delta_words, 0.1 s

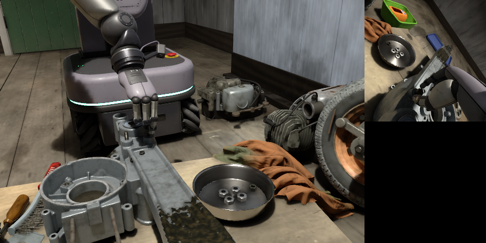R -74 250 567, 1 100 1, 41 1 -91, 9, tips 13 23 105, 13 54 106, 6 37 57, -8 34 52. Camera 465, -1 39 92, 100 4 0

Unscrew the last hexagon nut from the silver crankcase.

R left 1 cw 38 close 1t500501500i500500500m500500502r500500502
